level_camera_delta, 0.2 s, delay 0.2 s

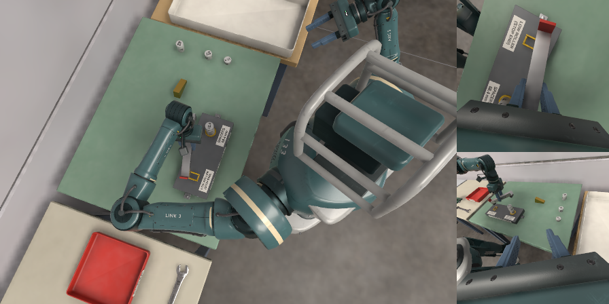R 268 734 556, -81 55 -18, -22 -1 98, 54. L -145 911 239, -1 98 -21, -99 2 13, 28. Base. Camera 1027, 0 97 23, 100 0 0

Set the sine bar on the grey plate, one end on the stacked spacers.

R501500500 L537504485502523499490 B500500500
